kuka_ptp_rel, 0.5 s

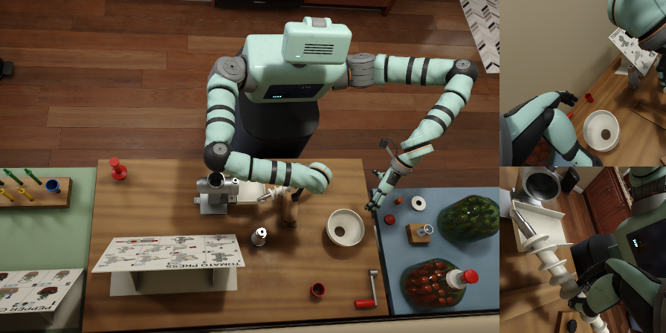R joints 104 37 -74 93 -97 118 14, 422 -7 941, 11 26 -96, -92 -35 -20, 16, tips 13 23 104, 19 52 105, 4 51 105. L joints 142 89 -122 118 122 -45 42, 502 197 1030, -9 -23 -97, -92 40 0, 81, tips 12 26 94, 18 -104 94, 4 -104 96. Torso joints 169. Base. Camera 859 -370 2173, -37 15 -92, 11 99 12

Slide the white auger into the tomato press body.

R: PTP_REL {A1 -7.12, A2 8.08, A3 7.20, A4 9.11, A5 -0.15, A6 -8.67, A7 21.10}
R: GRIP(0.9)
L: PTP_REL {A1 -0.03, A2 0.02, A3 0.00, A4 -0.02, A5 0.03, A6 0.01, A7 -0.06}
